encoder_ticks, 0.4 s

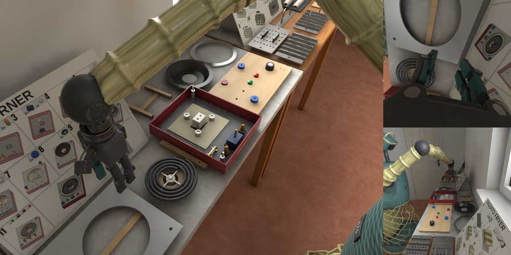R joints 125 3 59 89 -51 -68 -22, 701 187 101, -2 0 -100, 100 -1 -2, 52. Torso joints 465. Camera 355 396 664, 37 -57 -74, -83 -56 1
3467,2087,2723,3062,1470,1274,1801,52,465

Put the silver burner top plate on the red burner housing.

3423,1985,2736,2933,1481,1255,1797,52,465
